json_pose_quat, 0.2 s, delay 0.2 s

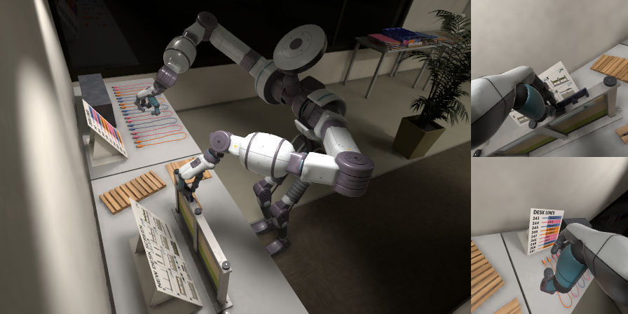R 756 -328 354, 0 0 -100, 61 -79 0, 24, tips 24 27 134, 25 89 135, 9 54 92. L 744 241 320, 4 -1 -100, -100 1 -4, 0, tips 22 -47 153, 33 -67 155, 9 -67 154. Base. Camera 1018 1007 1150, -41 -66 -63, -88 46 8
{"right": {"position": [0.756, -0.328, 0.354], "rotation": [0.001, -0.946, -0.324, -0.002], "gripper": 0.024, "thumb": [0.024, 0.027, 0.134], "index": [0.025, 0.089, 0.135], "middle": [0.009, 0.054, 0.092]}, "left": {"position": [0.744, 0.241, 0.320], "rotation": [0.010, -0.703, 0.711, -0.018], "gripper": 0.000, "thumb": [0.022, -0.047, 0.153], "index": [0.033, -0.067, 0.155], "middle": [0.009, -0.067, 0.154]}, "base": [0.000, 0.000, 0.000]}

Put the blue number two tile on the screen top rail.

{"right": {"gripper": 0.025, "middle": [0.009, 0.055, 0.092]}, "left": {"position": [0.744, 0.241, 0.317], "rotation": [0.009, -0.703, 0.711, -0.018], "thumb": [0.023, -0.061, 0.148], "index": [0.032, -0.060, 0.152], "middle": [0.008, -0.061, 0.151]}}
